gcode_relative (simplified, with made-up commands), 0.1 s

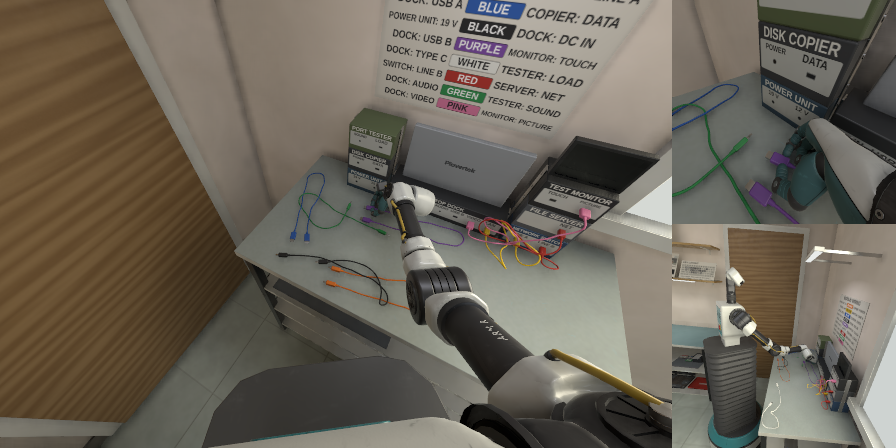R 664 -200 810, 10 49 -87, 98 -21 0, 4, tips 18 33 106, 18 60 108, 6 44 65, -10 41 58, -21 41 52. Base. Head -6 51. Camera 74 -12 1492, 62 -7 -78, -11 -99 0

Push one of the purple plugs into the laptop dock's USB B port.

G91 G1 X0.0 Y0.0 Z0.0 A0.0 B0.0 C0.0 S0.0
